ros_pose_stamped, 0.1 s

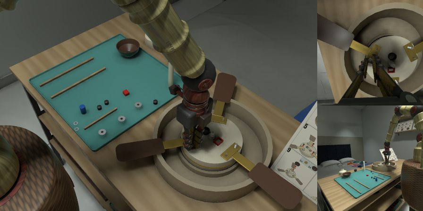R 541 -157 90, 1 0 -100, 100 8 1, 13. Base. Camera 135 -542 868, 40 54 -74, 79 -61 -1
pose: {position: {x: 0.5408, y: -0.1575, z: 0.0904}, orientation: {x: 0.679, y: 0.735, z: 0.003, w: 0.002}}
gripper: {position: 0.0134}
base: {forward: 0.0000, left: 0.0000, turn_left: 0.000}

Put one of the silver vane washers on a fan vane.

pose: {position: {x: 0.5408, y: -0.1576, z: 0.0898}, orientation: {x: 0.679, y: 0.735, z: 0.003, w: 0.002}}
gripper: {position: 0.0236}
base: {forward: 0.0000, left: -0.0002, turn_left: 0.000}
